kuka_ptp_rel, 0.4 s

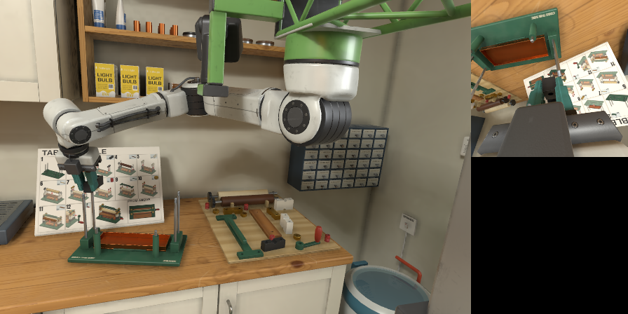R joints -25 93 -104 94 75 -93 -47, 669 501 1122, 40 -10 -91, 22 97 -1, 24. Torso joints 572. Base. Camera -210 300 1423, 94 -25 -23, -24 -97 6

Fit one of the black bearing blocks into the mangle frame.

PTP_REL {A1 -2.19, A2 -0.99, A3 -0.32, A4 -5.28, A5 -1.05, A6 1.43, A7 -3.05}
GRIP(12.7)
